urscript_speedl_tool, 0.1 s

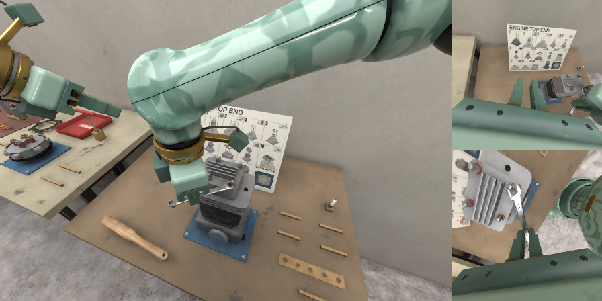R -64 287 192, 0 100 3, 34 3 -94, 10. L -235 164 312, 40 70 58, 82 0 -57, 15. Base. Head 0 41. Camera 569, 0 66 75, 100 0 0

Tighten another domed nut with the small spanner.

speedl(in_tool([-0.021, 0.002, 0.002, 0.00, 0.00, 0.00]), a=5) # right
rq_move(254) # right
speedl(in_tool([0.000, 0.000, 0.000, 0.00, 0.00, 0.00]), a=5) # left
rq_move(220) # left
set_base([0.000, 0.000, 0.00])
set_head([0.00, 0.00])
